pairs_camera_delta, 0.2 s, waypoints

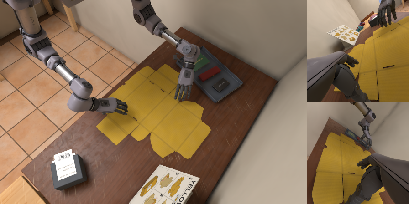R -204 39 1029, 14 43 89, 95 -31 0, 96, tips 15 -12 123, 26 105 124, 5 106 125, -16 106 122, -40 102 103. L 146 -66 1105, -9 64 77, 23 -74 64, 96, tips 15 12 123, 26 -105 124, 5 -106 125, -16 -106 122, -40 -102 103. Base. Camera 1769, 5 -48 -87

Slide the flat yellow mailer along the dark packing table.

R: position x=+0 y=+3 z=+6 | L: position x=-4 y=+2 z=+6
